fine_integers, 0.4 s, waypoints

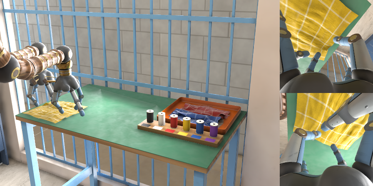R 729 23 11, 0 0 -100, 93 -38 0, 55, tips 0 -38 179, 146 0 158, 0 37 179, -146 0 157. L 749 214 9, 0 0 -100, -95 31 0, 69, tips 0 45 179, 146 0 158, 0 -44 179, -146 0 158. Base. Camera -390 -1065 618, 81 48 -33, 51 -86 -2
72911,2257,1132,26052,17502,42,5528,0,-3777,17891,14550,3,15781,-3,3711,17905,-14613,1,15726,74886,21397,927,18438,-25409,20,6941,0,4481,17877,14551,16,15809,3,-4420,17852,-14593,12,15769,0,0,0

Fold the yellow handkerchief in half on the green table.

72904,2263,1132,26052,17502,39,5523,0,-3721,17847,14628,3,15797,-3,3750,17918,-14623,1,15716,74851,21437,-241,18439,-25412,31,6956,0,4494,17875,14587,17,15783,3,-4438,17846,-14587,12,15781,3,-5,1
